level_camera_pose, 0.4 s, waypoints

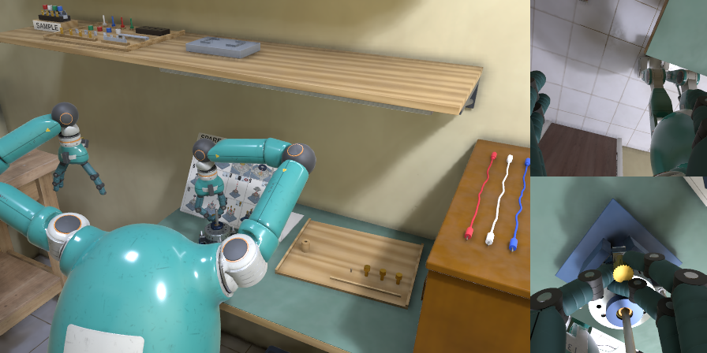R -168 839 1334, 5 100 2, 97 -6 25, 0, tips 0 -10 143, 12 12 146, -12 -4 141. L -565 720 1311, 0 100 0, 98 0 -22, 126, tips 0 75 145, 12 -74 147, -12 -74 147. Camera 1815, 0 46 89, 100 0 0
R458710584505600502597494525000t500500500i500500500m500500500 L359680578500600500598500478126t500500500i500500500m500500500

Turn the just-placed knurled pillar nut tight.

R458710584506600502598494518000t500526484i500473486m500486491
